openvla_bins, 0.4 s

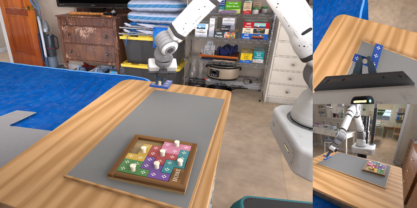R 14 -99 1101, -9 53 84, 99 -2 12, 14. Camera 462, 0 -91 -42

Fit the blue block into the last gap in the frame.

123 129 102 132 76 106 1
